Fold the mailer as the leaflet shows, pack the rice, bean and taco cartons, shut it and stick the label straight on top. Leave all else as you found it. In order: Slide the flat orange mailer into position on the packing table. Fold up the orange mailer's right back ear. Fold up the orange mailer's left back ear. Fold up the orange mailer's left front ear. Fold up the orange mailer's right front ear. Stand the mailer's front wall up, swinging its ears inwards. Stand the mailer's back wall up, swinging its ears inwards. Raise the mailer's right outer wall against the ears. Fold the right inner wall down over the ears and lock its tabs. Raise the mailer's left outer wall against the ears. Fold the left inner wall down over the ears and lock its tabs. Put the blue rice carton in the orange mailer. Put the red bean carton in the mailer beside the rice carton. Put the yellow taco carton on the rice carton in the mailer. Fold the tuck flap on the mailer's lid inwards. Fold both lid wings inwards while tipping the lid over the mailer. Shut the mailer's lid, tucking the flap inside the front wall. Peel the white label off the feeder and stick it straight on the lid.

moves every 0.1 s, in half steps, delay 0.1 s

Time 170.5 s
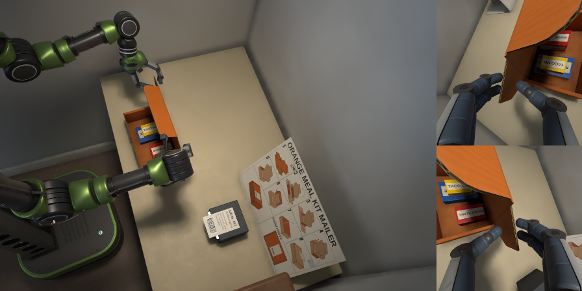C566 R491785365529575559590457511021t500480645i512518646m488518647e409735304 L464784432562575476427543446019t500519645i512483647m488482647e367733412

Rt500504500i500495500m500495500 Lt500495500i500505500m500505500
Rt500504500i500495500m500495500 Lt500495500i500505500m500505500
Rt500504500i500495500m500495500 Lt500495500i500505500m500505500
Rt500504500i500495500m500495500 Lt500495500i500505500m500505500
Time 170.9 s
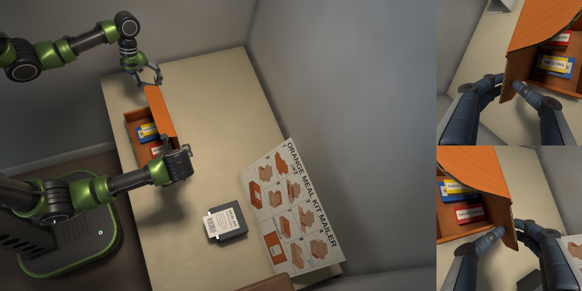C566 R491785365529575559590457510010t500485645i512512647m488512647e409735304 L464784432562575476427543446007t500512646i512488647m488488647e367733412

Rt500504500i500495500m500495500 Lt500495500i500506500m500506500
Rt500504500i500495500m500495500 Lt500497500i500501500m500501500
Rt500500501i500498500m500498500 Lt500489494i500509495m500509495
Rt500511495i500491496m500491496 L498500499t500478486i500519490m500519490
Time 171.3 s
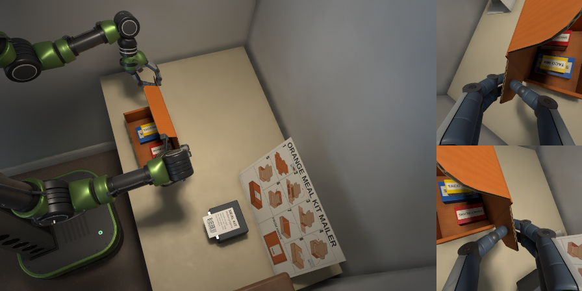C566 R491785365529575559590457510002t500489646i512508647m488508647e409735304 L464784432562575476427543446002t500509646i512491647m488491647e367733412

Rt500522487i500483490m500482490 Lt500470479i500526485m500525485
R496498498500502500500t500530480i500476486m500476486 L498498499500498500500t500472481i500525486m500524486
R493498497501516503500t500528482 L493498497499486502500t500473482
R486498496501530507500 L485498493496472505500t500474483
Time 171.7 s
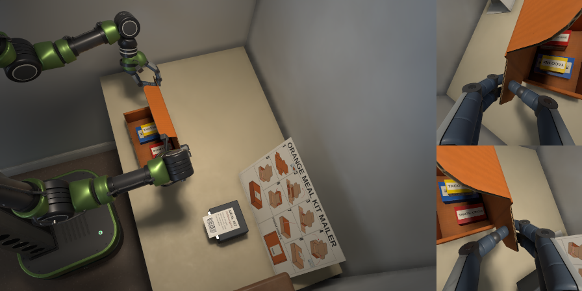C566 R491785365529576559590458510000t500492643i512506646m488506646e408736304 L464785432561575476427542446000t500506643i512492646m488492646e367734412

R480498495502540510500 L483500490495460506500
R477498496502542510500m500476486 L482498487493456506500
R477498498502544510500 L482498486491456505500
R478500499504544511500 L482500486489456506500
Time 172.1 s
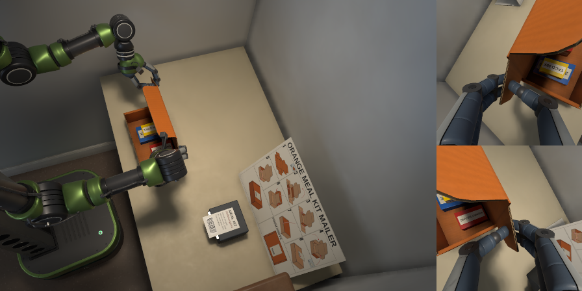C566 R488785364537577552592463490000t500492643i512505646m488506646e402737302 L462785431563577488440538430000t500506643i512493646m488492646e361736408

R479500502505544513500 L485500485487456505500
R480500504507542514500 L488500484484458506500i500523487m500526485
R480498506508540517500 L488500482484460506500
R480498506510540518500 L490500482480460506500
